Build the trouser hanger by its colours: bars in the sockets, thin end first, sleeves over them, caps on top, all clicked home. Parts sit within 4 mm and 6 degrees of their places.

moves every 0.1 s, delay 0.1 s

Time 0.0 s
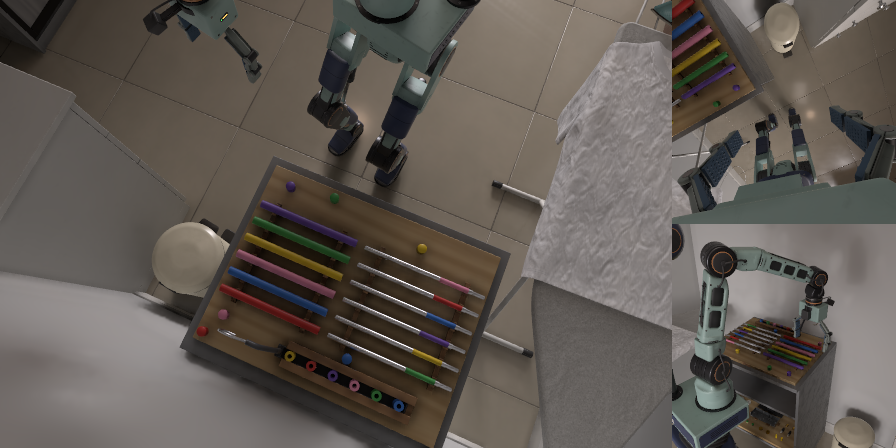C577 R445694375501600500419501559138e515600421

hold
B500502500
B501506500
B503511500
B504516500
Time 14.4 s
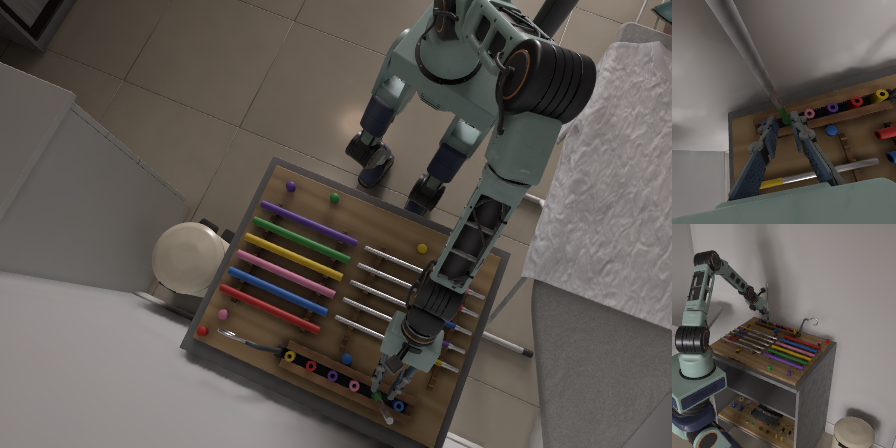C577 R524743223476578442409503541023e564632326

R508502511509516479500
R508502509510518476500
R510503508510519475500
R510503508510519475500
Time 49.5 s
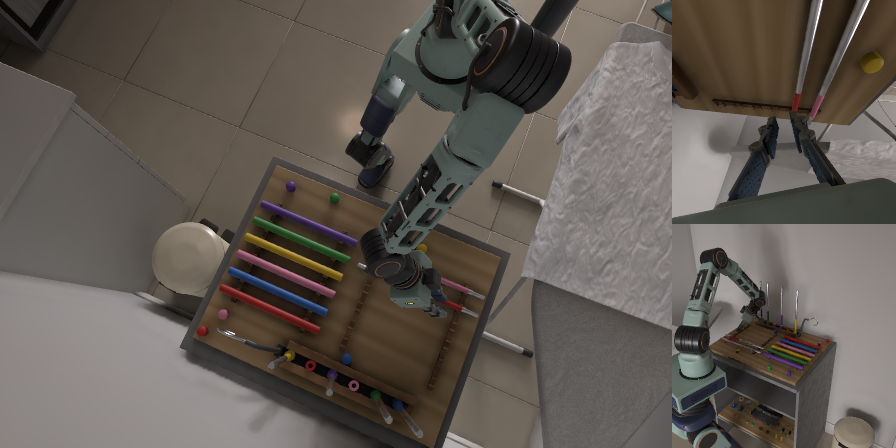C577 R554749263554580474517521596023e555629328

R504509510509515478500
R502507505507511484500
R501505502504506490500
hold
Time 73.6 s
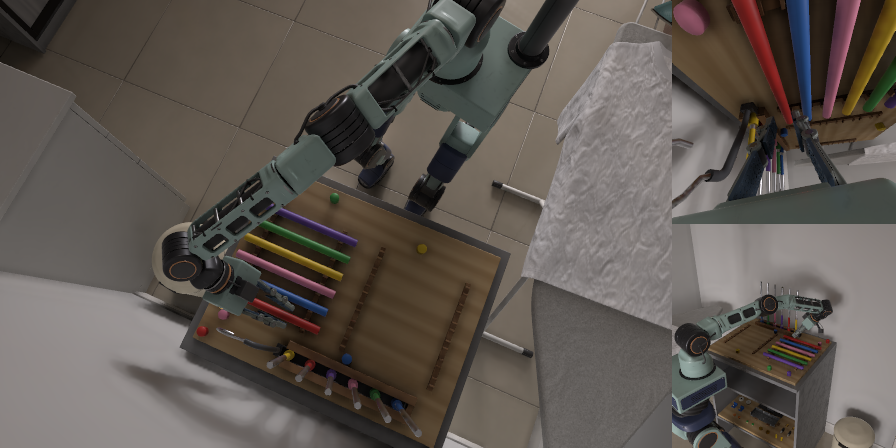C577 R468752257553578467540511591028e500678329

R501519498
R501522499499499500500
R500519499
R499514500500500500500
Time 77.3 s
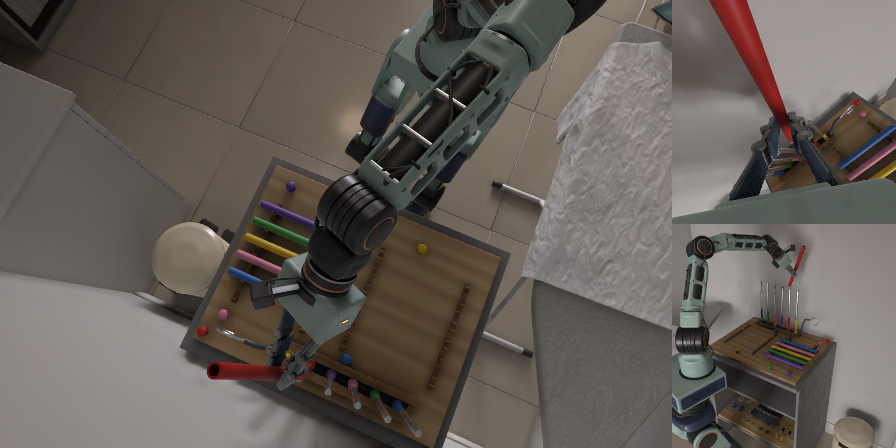C577 R480669235464569437433528568018e562614345

hold
R500500500
hold
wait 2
R500505501
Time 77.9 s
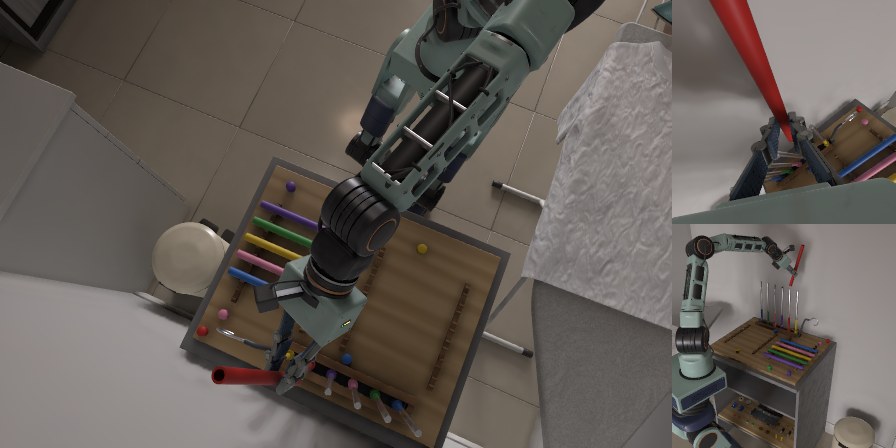C577 R479669234463567435431527567018e562614346

R500510501
R500510500500499500500
R500507500
R501504500
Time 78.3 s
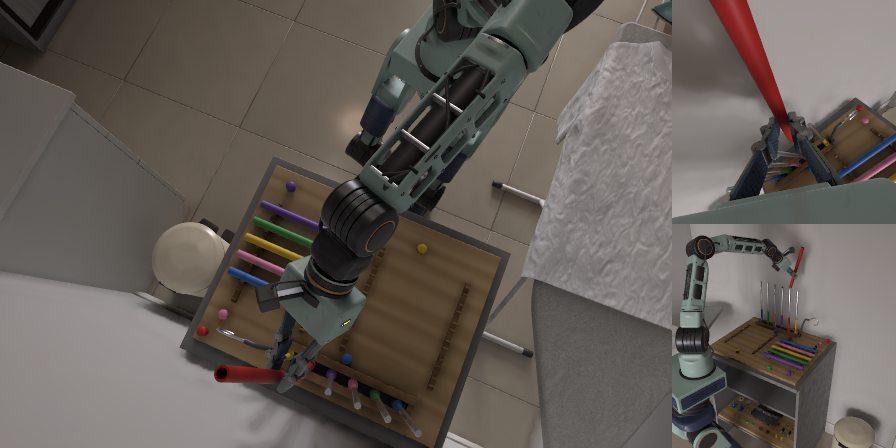C577 R479673234463567435430527567018e561614346

R502503499
R503502499
R503502498500500501500
R507501497503500507500e517506493
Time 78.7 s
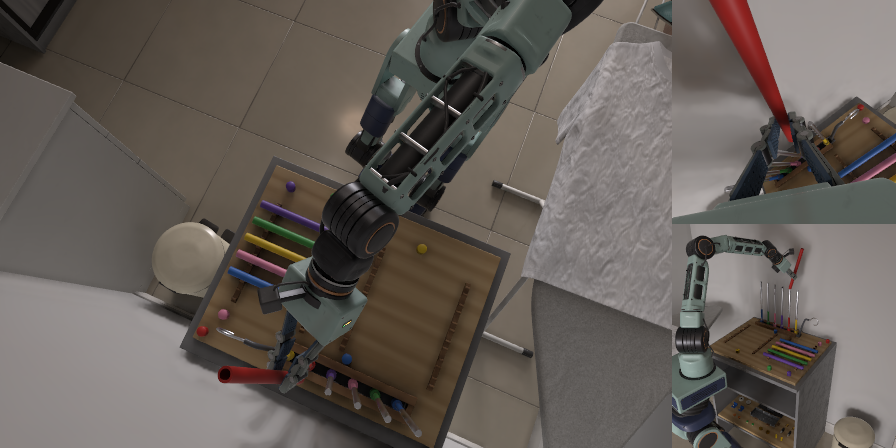C577 R480674234464567435430527566018e561614346

R511501495506500513500
R513503495507501516500
R511504495507501516500
R507503497504500510500
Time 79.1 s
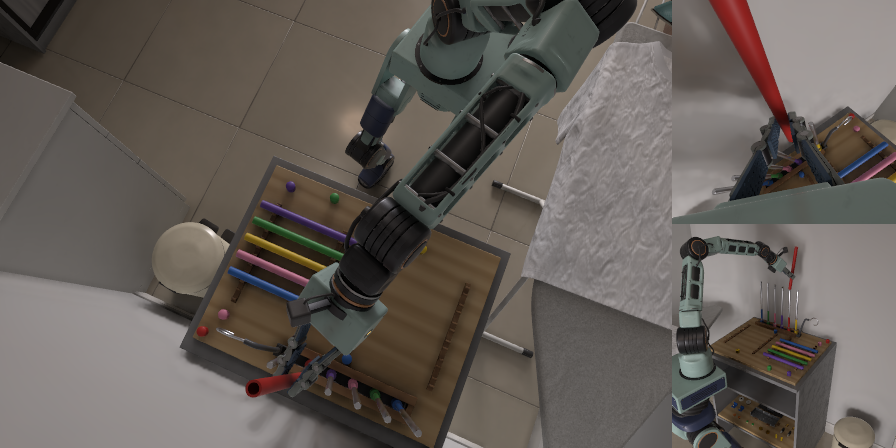C577 R484675233453564440427510568018e572618342

hold
hold
hold
R500512499
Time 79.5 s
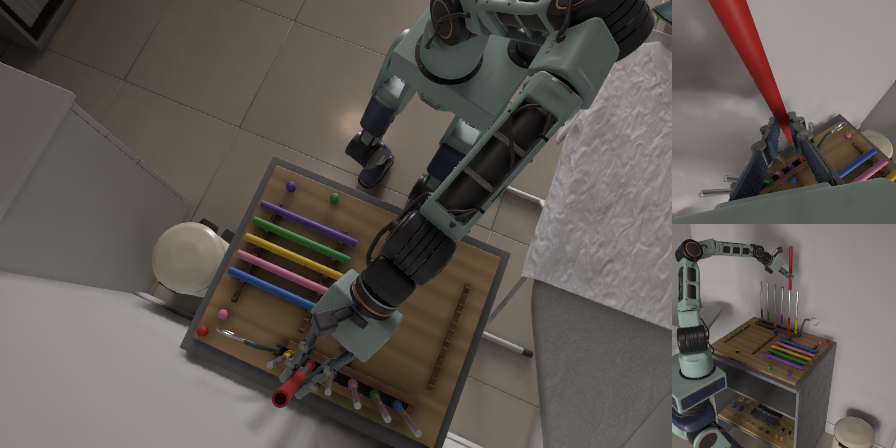C577 R485676232447562442427501568018e577620340

R500526500
R499539500
R500545500
R500548500
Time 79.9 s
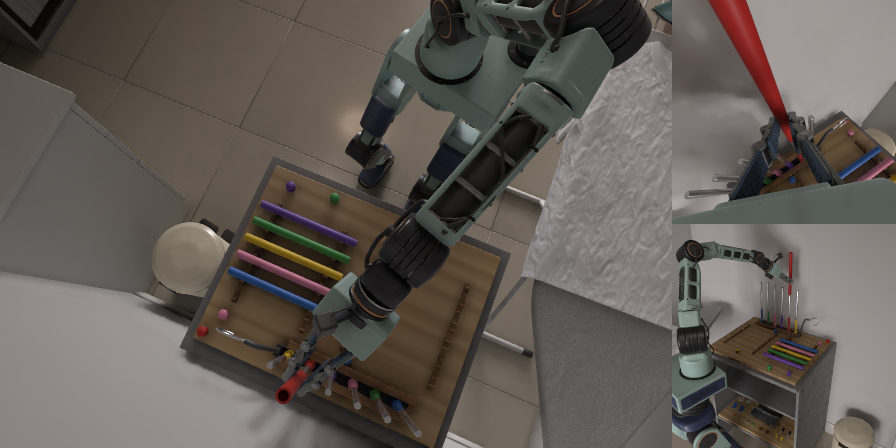C577 R485686232447562442427501568018e576622338

R500549500
R500549500
R500549501
R500548501
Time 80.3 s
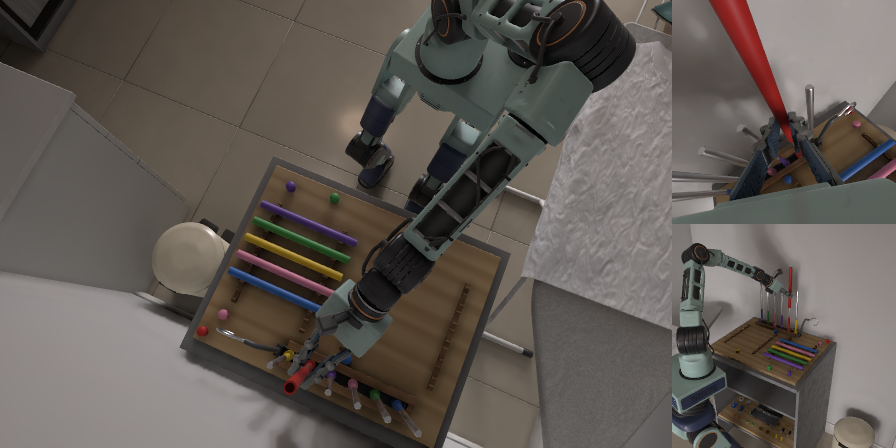C577 R485707232447562442427501568018e573626333

R500548501
R500548500
R500545500
R501536500
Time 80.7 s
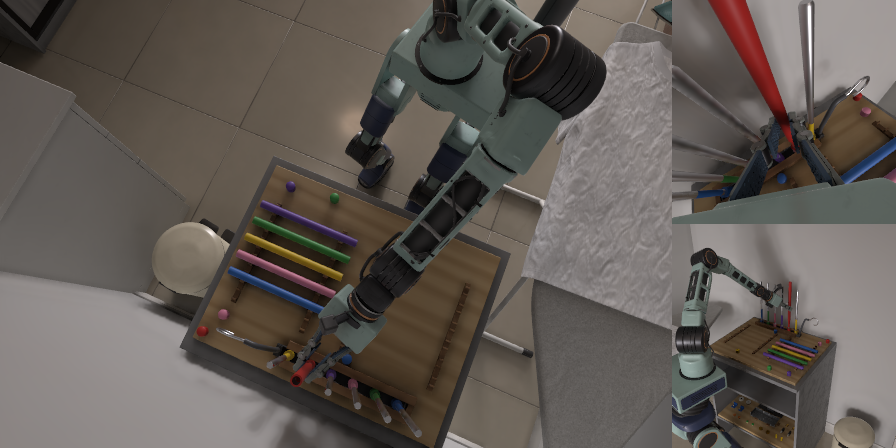C577 R485728232447562442427501568018e566632326

R501524500
R500513500
R500508500
R500503500
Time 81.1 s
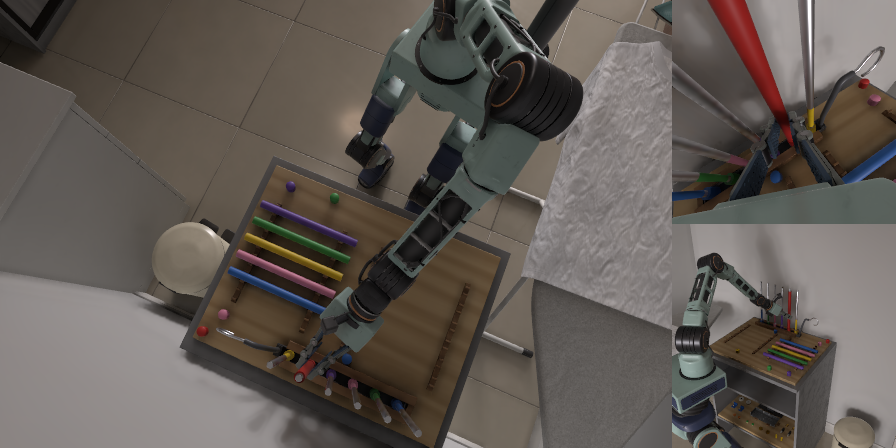C577 R485740232447562442427501568018e562637322

hold
hold
R500502500501500500510
hold
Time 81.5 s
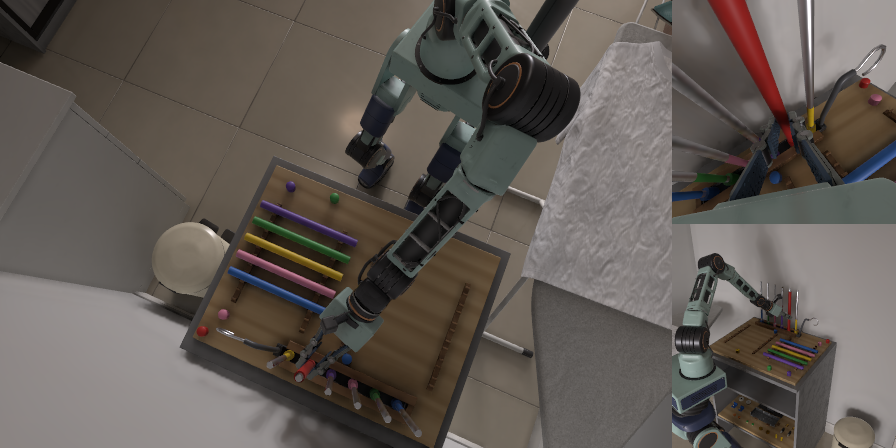C577 R485741232447562442427501568018e561637322

hold
hold
R504499504
R510499511
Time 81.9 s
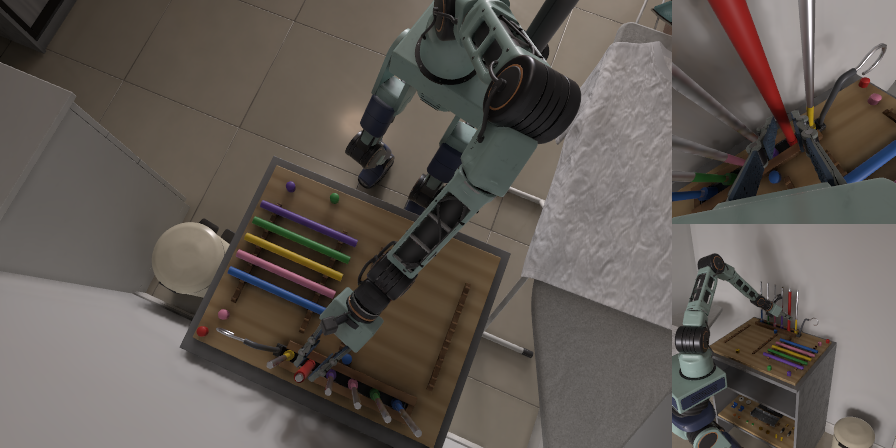C577 R485741232447562443427500568028e562638322

R515500517500501498500
R517500520501504493500
R512501519503507486500
R503503517505511478500
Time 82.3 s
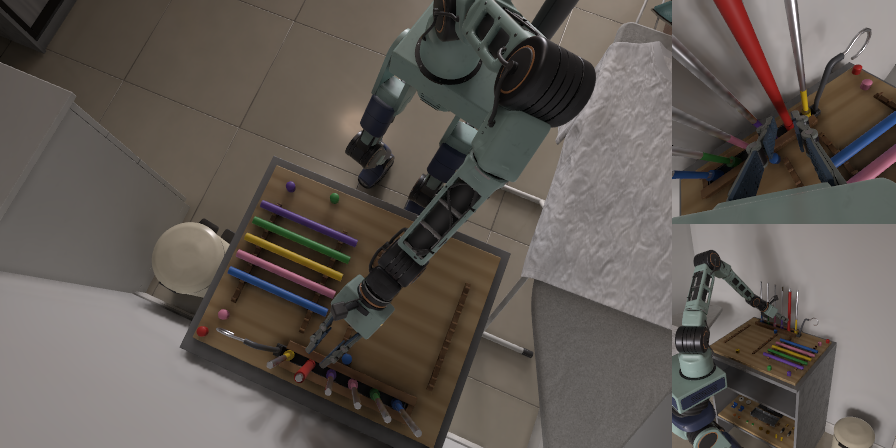C577 R492741239449566445430505571028e564633325

R494504516506514473500
R491504517507515471500
R488503519507515470500e474505496
R485505520506515471500
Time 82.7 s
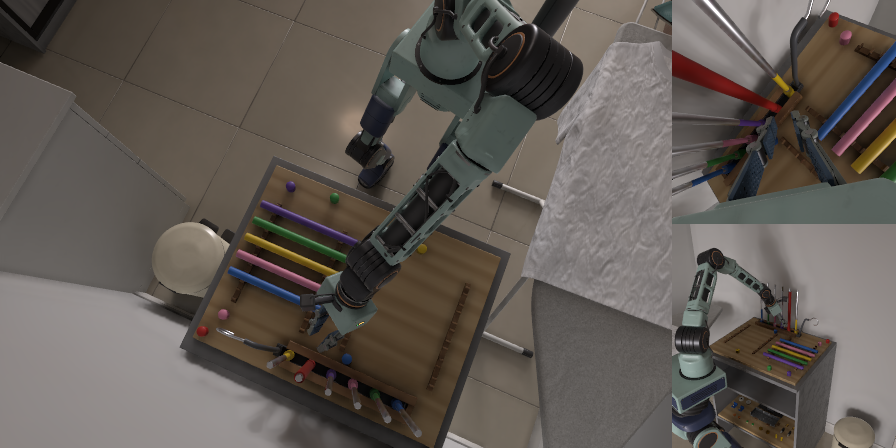C577 R490742247471587460452522585028e559630327

R482507521506515471500
R481507522506515470500
R482508522506514470500
R482509520506514471500
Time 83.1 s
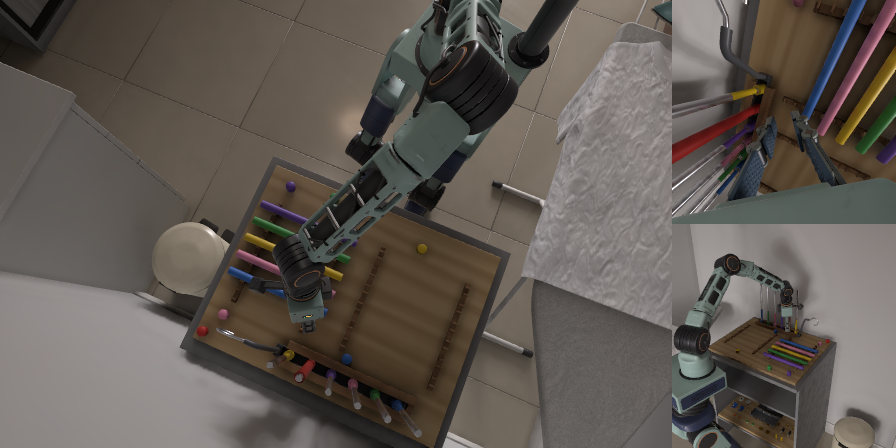C577 R482745256504596472485528595028e542636325

R483510518506515471500
R484510517505515471500
R487511515505515471500
R490511511505515471500
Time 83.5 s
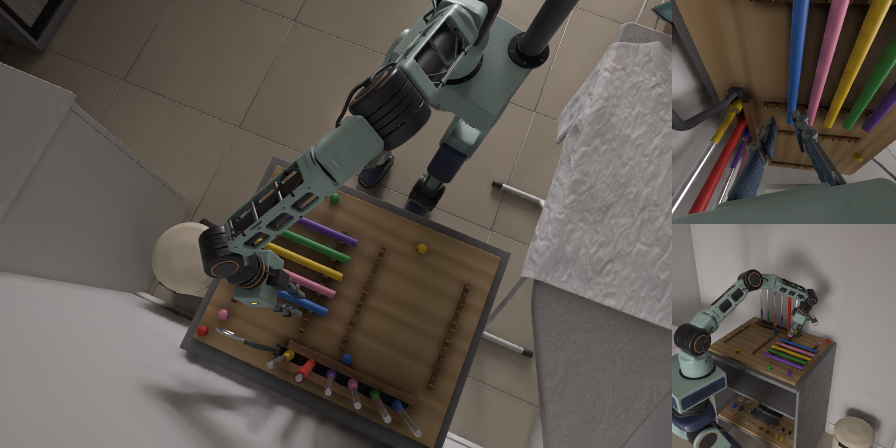C577 R475748263539589475517519597028e517651325

R494511508505513473500
R496510505504511478500
R499506502502507486500
R501502500501503494500
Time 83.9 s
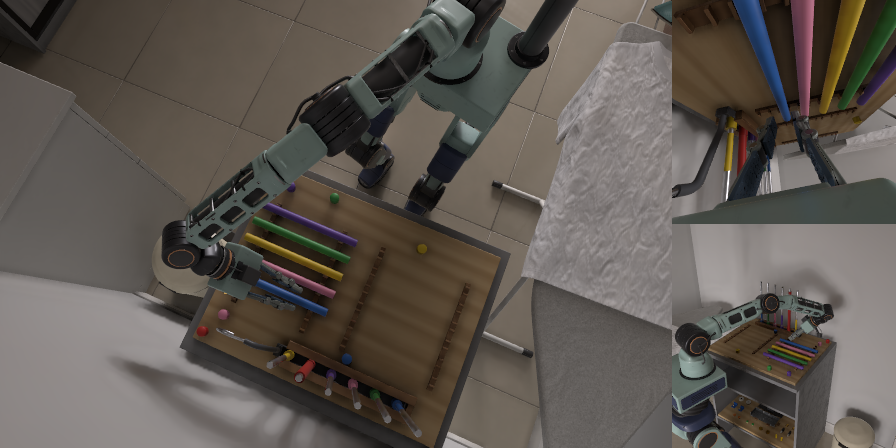C577 R472753266564572472538502592028e498674332

hold
hold
R500501500
hold
hold
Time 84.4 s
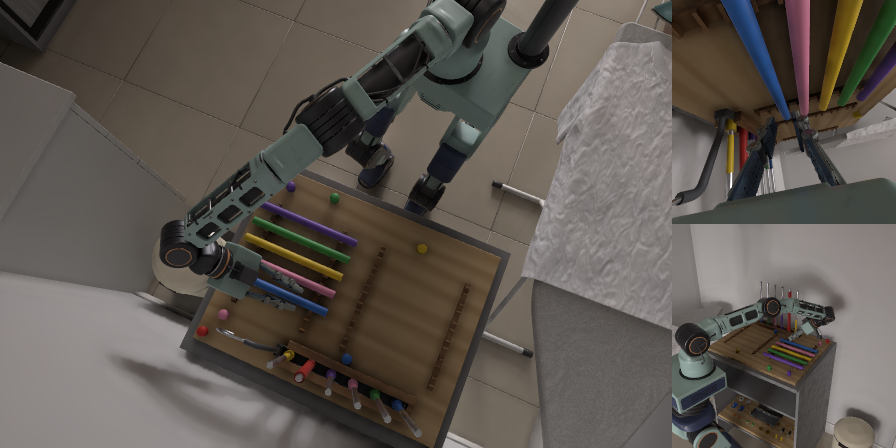C577 R472753266565570472540500592028e495678333

hold
R500510500
R500520500
R500523500
R500519500
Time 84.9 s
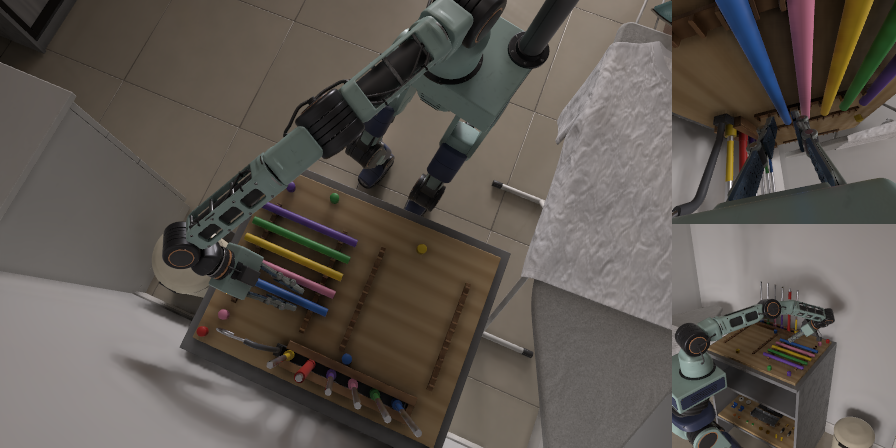C577 R472757266565570472539500592028e495681333

R499514500500500501500
R499510500
R500505500
R500503500
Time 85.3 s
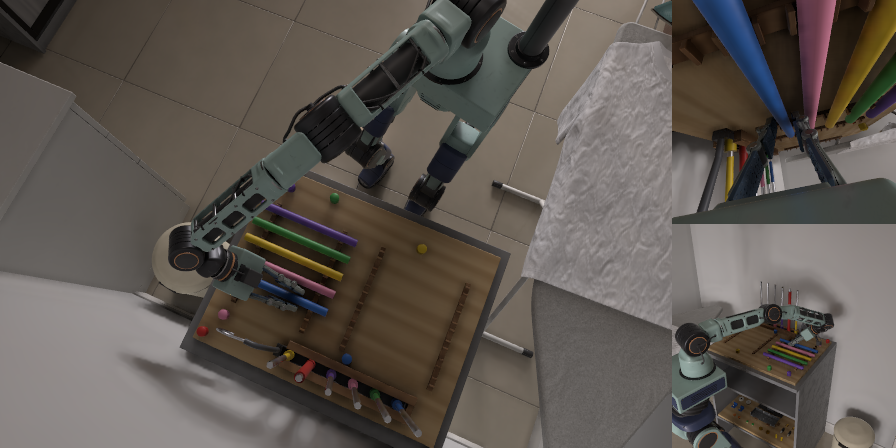C577 R472764266565571472539500592028e494686334

hold
R500500500
R500500500500500500487
hold
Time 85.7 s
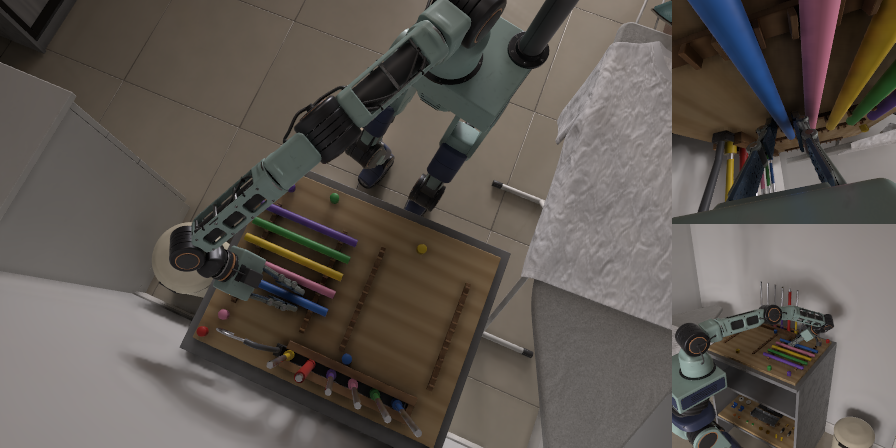C577 R472764266565571472539500592028e494687334

R500500500
hold
R500500500500500500495
hold
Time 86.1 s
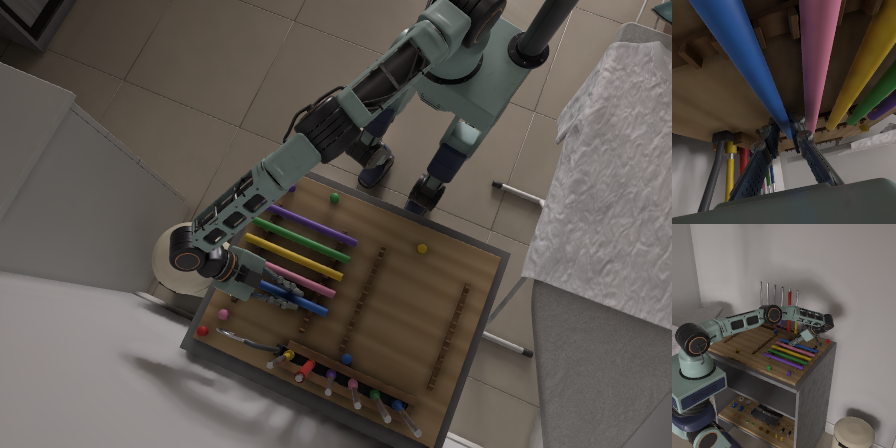C577 R472764266565571472539500592018e494687334

hold
hold
R500489500499499501500
R501478500498498503500
R504466497495494509500e521452488
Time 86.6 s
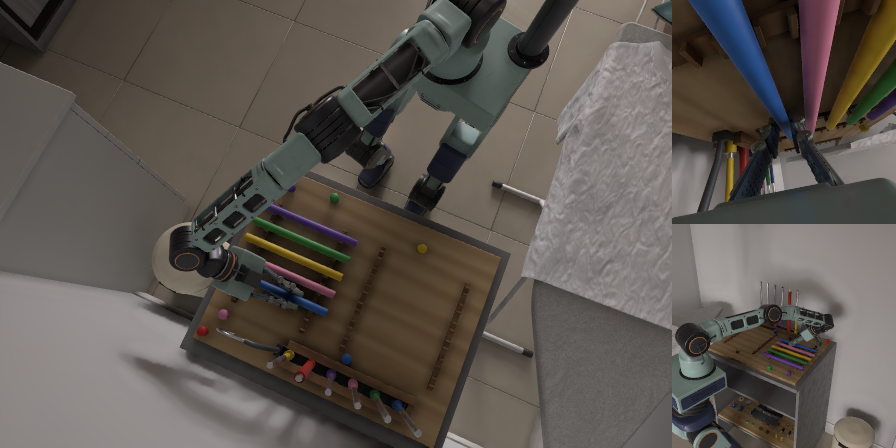C577 R472763266565571472539501592018e494685333

R509457493491488516500e533436486
R517449488489485521500
R523447484489485522500
R527446480490486521500
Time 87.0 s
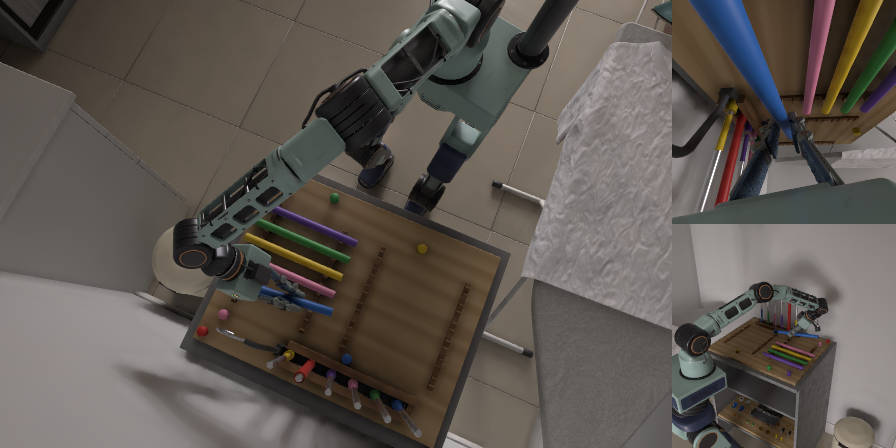C577 R476745263553579470523520595018e507658329

R529447478490487519500
R530448477490487517500
R531450476491488516500e542464511
R532451475492489516500e541469511
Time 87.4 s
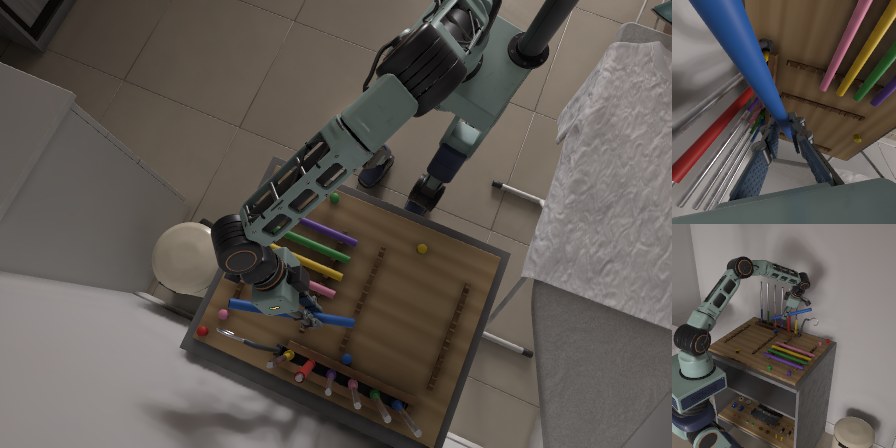C577 R489722254534587465495539592018e528633332

R533451473491489516500e538473514
R533452473491489516500
R533452472490488516500
R533453470490488517500
